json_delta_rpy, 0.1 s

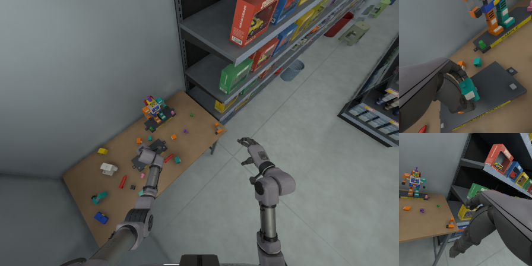R 404 -213 331, 31 29 -90, 93 8 35, 96, tips 15 -12 123, 26 105 124, 5 106 125, -16 106 122, -40 102 103. L 485 354 68, 0 0 -100, -71 -71 0, 51, tips 15 -13 124, 23 -79 125, 5 -80 125, -12 -43 56, -28 -40 51. Base. Head 0 66. Camera 220 0 980, 41 0 -91, 0 -100 0

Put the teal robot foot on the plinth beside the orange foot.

{"left": {"position": {"x": 0.7, "y": -0.6, "z": -4.4}, "grip": 0.38}}
